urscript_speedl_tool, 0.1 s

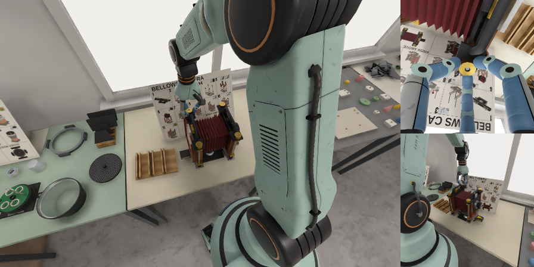R -46 511 469, 0 100 1, -100 0 -10, 22, tips 0 -20 147, 17 9 147, -16 10 147. Base. Camera 771, 0 83 56, 100 0 0

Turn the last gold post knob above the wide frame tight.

speedl(in_tool([0.000, 0.000, 0.000, 0.01, -0.01, 1.90]), a=5)
rq_move(246)
set_thumb([0.000, 0.047, -0.026])
set_index([-0.060, -0.033, -0.036])
set_middle([0.055, -0.033, -0.034])
set_base([0.000, 0.000, 0.00])
